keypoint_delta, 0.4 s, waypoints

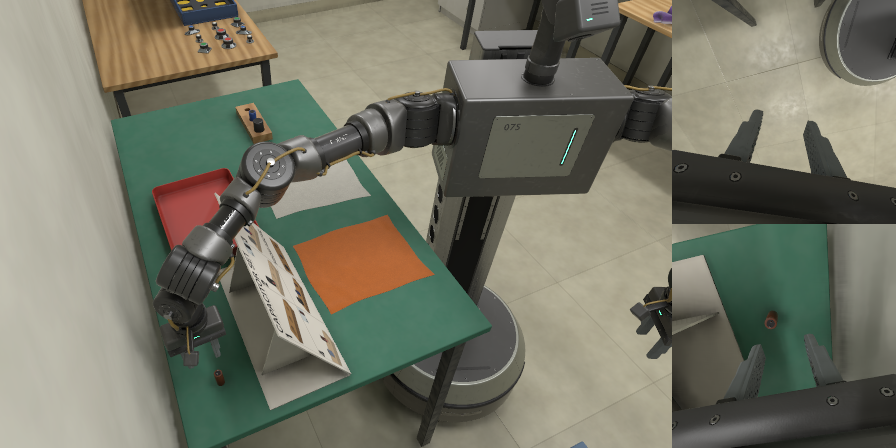R -272 925 526, 0 100 0, -89 0 -46, 46. L 668 922 561, 1 100 0, 5 0 100, 48. Base. Camera 1032, 0 71 70, 100 0 0

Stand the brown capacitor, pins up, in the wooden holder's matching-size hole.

R502499498499500501500500500 L501501499500499500500499500 B500500502
